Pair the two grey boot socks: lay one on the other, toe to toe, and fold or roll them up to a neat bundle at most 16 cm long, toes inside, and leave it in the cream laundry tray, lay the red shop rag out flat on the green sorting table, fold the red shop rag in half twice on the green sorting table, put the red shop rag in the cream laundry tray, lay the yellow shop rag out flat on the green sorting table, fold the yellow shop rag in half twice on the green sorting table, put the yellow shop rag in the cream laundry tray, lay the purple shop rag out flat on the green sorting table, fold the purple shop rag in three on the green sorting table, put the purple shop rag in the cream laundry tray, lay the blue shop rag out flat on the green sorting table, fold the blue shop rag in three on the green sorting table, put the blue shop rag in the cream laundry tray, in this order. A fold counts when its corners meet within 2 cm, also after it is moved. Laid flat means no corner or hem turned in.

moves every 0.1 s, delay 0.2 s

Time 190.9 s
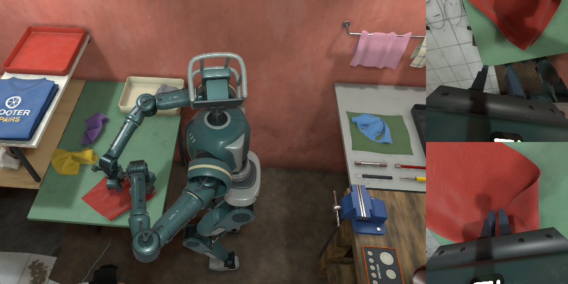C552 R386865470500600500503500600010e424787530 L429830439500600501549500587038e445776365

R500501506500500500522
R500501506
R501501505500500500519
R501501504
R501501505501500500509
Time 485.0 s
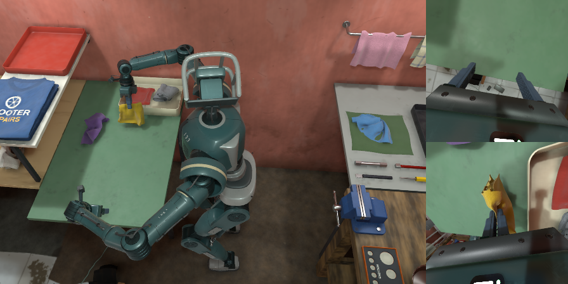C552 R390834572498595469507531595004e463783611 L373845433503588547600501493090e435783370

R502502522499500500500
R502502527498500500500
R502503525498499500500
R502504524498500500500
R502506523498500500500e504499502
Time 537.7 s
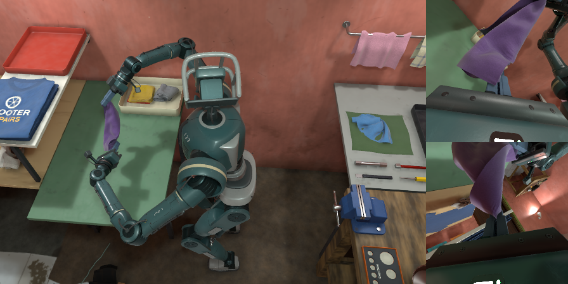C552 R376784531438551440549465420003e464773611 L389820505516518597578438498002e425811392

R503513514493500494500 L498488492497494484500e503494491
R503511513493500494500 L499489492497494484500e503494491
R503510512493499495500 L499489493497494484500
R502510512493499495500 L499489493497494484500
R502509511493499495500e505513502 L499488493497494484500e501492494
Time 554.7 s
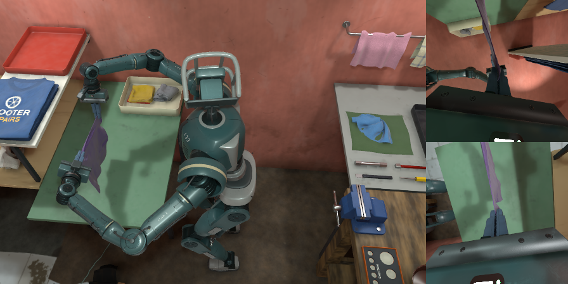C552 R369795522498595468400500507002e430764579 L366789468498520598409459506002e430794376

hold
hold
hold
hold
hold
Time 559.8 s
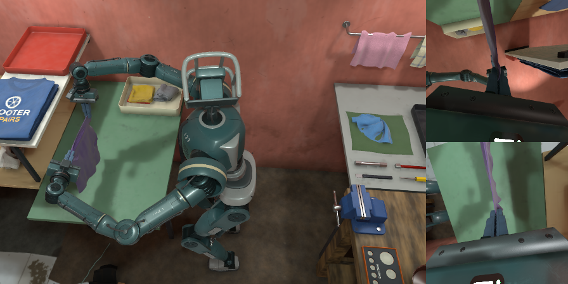C552 R358795522498595470400500507002e425763568 L355789470497520598409459506002e424794385

R492502500 L492502500499500501500
R494503500 L494503500499501501500
R494505500 L495505500499501501500
R495506500 L495506500499501502500
R497507500 L497508499499501502500
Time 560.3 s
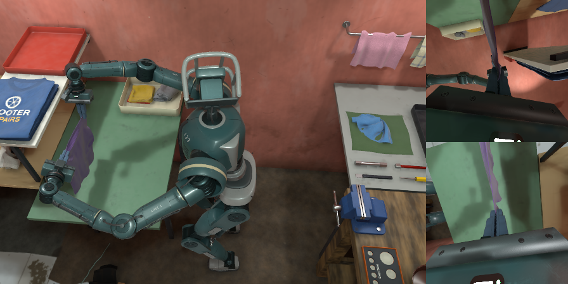C552 R353796522498595470400500507002e423763561 L350790470498521598409458507002e420793390

R499509501500500501500 L499509500498502502500
R502513500501500501500 L502513500496504504500
R506516500501501502500 L506516499495507506500
R510519499502501502500e505507521 L511519498494508508500
R513520499e508507522 L514521498494508508500
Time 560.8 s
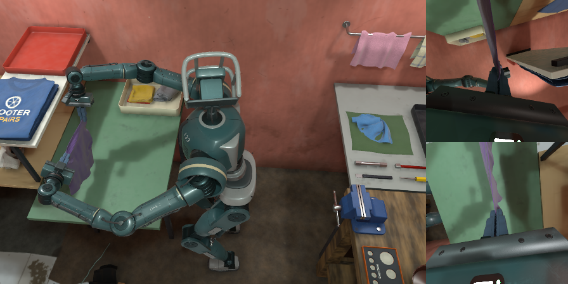C552 R352802521496595470400498507002e423766562 L349796470501525597413453514002e419793393

R515519498501500501500 L515520497493509509500e501499496
R514517499501500502500 L514519497492510510500
R514516499502501502500 L514516498492511511500
R515516499502501502500 L515517498492511511500
R515515499502500502500 L515515497492511511500
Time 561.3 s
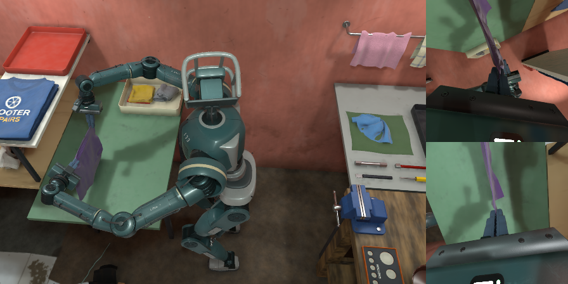C552 R359812521493596473400495508002e426770573 L356806469512538592425443534002e420794392

R515514499502500502500 L516515497491511511500
R515514499502501502500 L516515498491511511500
R515514499502501502500 L516515497492511511500
R515514500502501503500 L515515497492511511500
R515514499502500503500 L516515498492511511500
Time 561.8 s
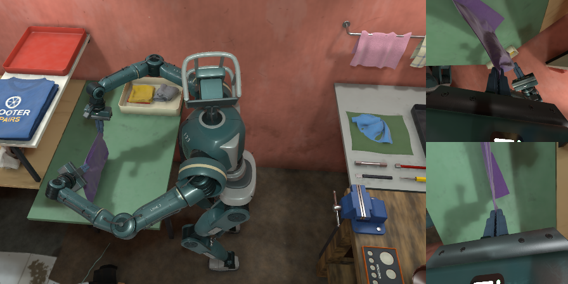C552 R367819520488597476401490509002e430773580 L365814468520555581447437556002e420794390

R515514499502500502500 L516515498492511511500
R515515499502501502500 L515515497492511511500
R515515499502501502500 L515515497491511510500e502494495
R515515500502500502500 L516515498491511510500
R515514500502500502500 L516515498492511511500
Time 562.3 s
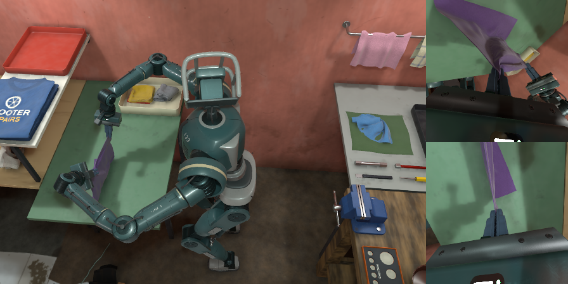C552 R375827519484597480402485510002e433776586 L373823467522570567473438574002e422793387

R516515499502501502500e505500506 L515516497492511511500
R516515499502501502500 L516516497492511511500
R515514499502500503500 L516515498492511511500
R515514500502500502500 L516515498491511511500
R516514500502501502500 L516515497491510511500
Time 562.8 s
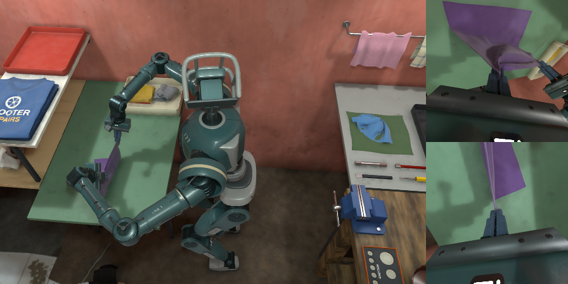C552 R383835519480596483402481510002e436777590 L382831467519584551501447585002e423792384

R516514499502501502500 L516515497492510511500
R517515499502501502500 L517515497492511511500
R517515499503500502500 L517515498492511510500e501496498
R517515500503500503500 L517515498491511511500
R517514499502500503500 L518516497491511511500
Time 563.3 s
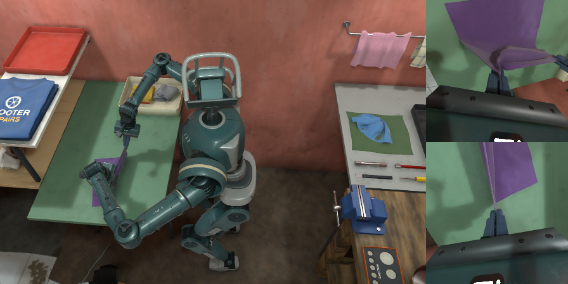C552 R392843518476596487403477510002e437780592 L391840465509593535527464589002e425792382

R519516499502501502500 L519517497492511511500
R519515499502501502500 L520517497492510510500
R519515499502501502500 L520517497491510511500
R519515500502500502500 L520516498491511511500
R519514500502500502500 L520515498492511511500
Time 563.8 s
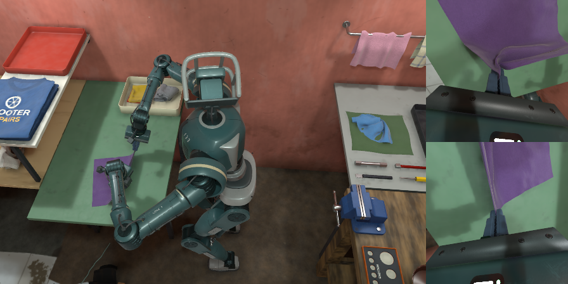C552 R402851518471595491404472510002e438783593 L401848464496598520550485585002e426791381

R519513499502501503500 L519513498492511510500
R517511499502501503500 L517511498492510510500
R516509499 L516510498493508508500
R514507499501500501500 L516509498495506506500
R514507499501500501500 L515507498496505505500
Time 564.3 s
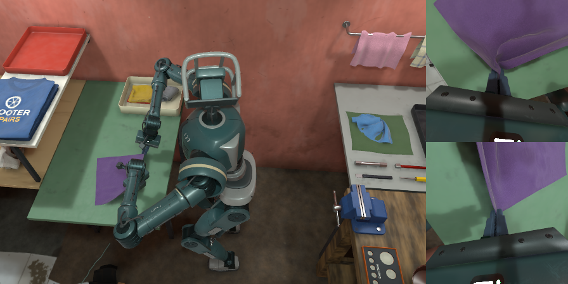C552 R411858517467594494406468510002e439788593 L411855464479597508566508574002e424794384

R514506500501500501500 L514506498496505505500
R513505499501500501500 L513505499496505505500e496502507
R511504499501501501500 L512505499497504504500e496500507
R507502500 L507503499498502503500e497500504
L502501499499501501500e499500502
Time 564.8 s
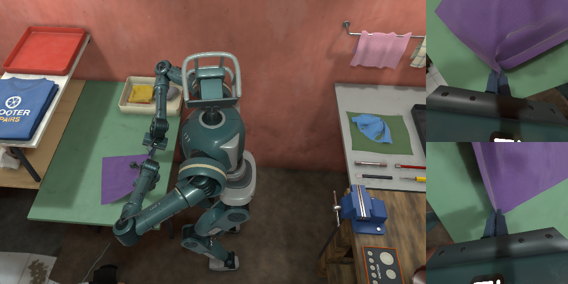C552 R419861517466594495406466509002e439792592 L419859463471596503572520567002e423796387

hold
hold
hold
R501500500 L503500500502499494500
R503501500501499500500 L507500500505498489500
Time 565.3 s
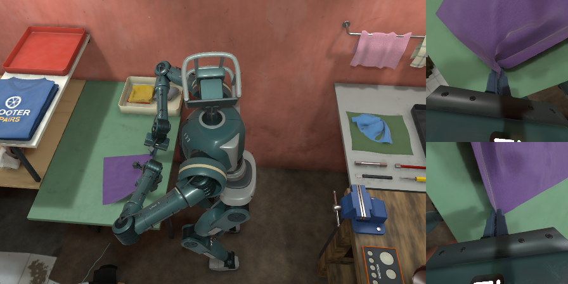C552 R420861517465594496407466510002e439793592 L420859463469595502572522566002e422796388

R504501500501498500500 L508500500506498486500
R504501499e498497499 L508500500506498486500
R504500499500499500500 L508501500506498486500
R504500499 L509501500506499486500
R504501500500499500500 L509501500506499486500
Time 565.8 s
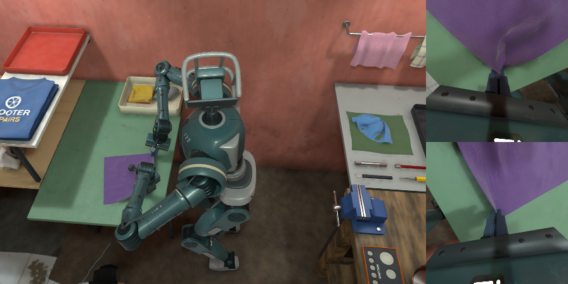C552 R421862517465594496406466508002e438792592 L423859463489599511572501569002e425795383

R504501500 L508501500506498486500
R504501500501498501500 L508502501507499487500
R504500500 L508502500509499487500
R504500500501498500500 L509502500510499487500
R505500500 L508502500510499488500
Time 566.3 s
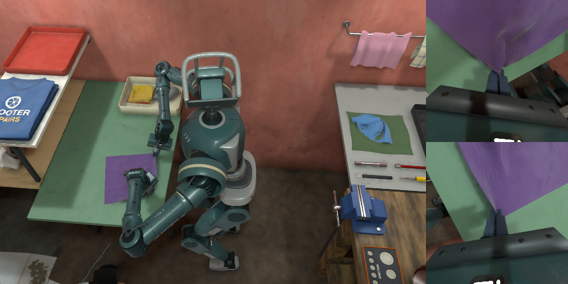C552 R424862517465594496406465505002e438792591 L428860463513596523568474569002e430797377

R505501500500498500500 L508503501510499488500
R505501500 L508503501510499488500
R505501500501498500500 L508503501510499487500
R504501500 L507503501509499488500
R502500500 L504502500506499493500
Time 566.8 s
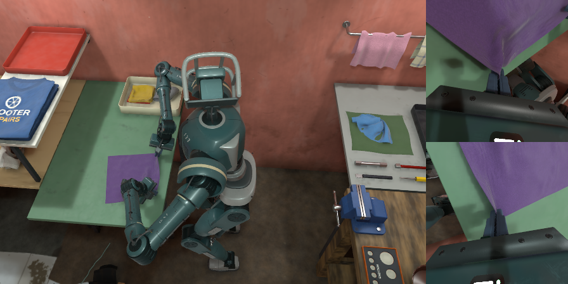C552 R426862517465594496406465502002e438793592 L432861463533585541558448563002e437800371

L502500500
hold
hold
R502501500500499496510 L500499502500501500506
R503501500501499492514 L501498504500501500511
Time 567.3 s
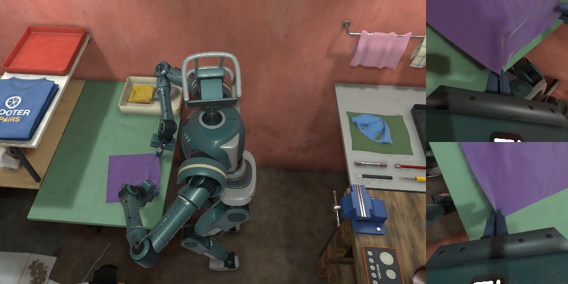C552 R427862517465594496406466501002e438793591 L434862464540579547552438559002e439802370

R504500500501499491500 L502497504
R505500500501500491509 L502497502500500500507
R505501500501500491500 L503498501
R506501500501499491500 L503498501
R506501500501499492500 L504499499
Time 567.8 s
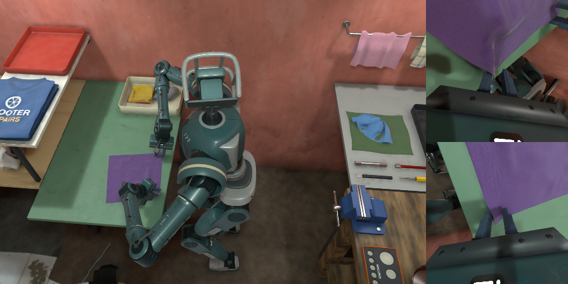C552 R429863517479598497402479500024e438791591 L434861465540579547552438559019e439802370

R507501500501500494500 L505499497
R509501500500500495500 L507500495
R510501501500500495500 L508500493500500500503
R510501501501500495500 L509499492
R510501500501500495500 L510499492499500499504
